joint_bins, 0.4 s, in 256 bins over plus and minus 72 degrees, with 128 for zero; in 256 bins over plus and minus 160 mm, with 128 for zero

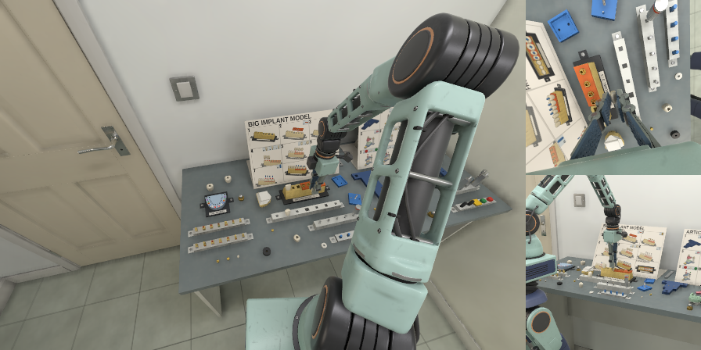R joints 25 39 19 107 -19 38 -97, 501 -84 105, 0 0 -100, -98 -21 0, 15. Torso joints 407. Base. Camera -1 133 742, 67 -2 -74, -3 -100 0

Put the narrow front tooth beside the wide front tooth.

115 132 129 117 128 135 139 1 128 128 128 128
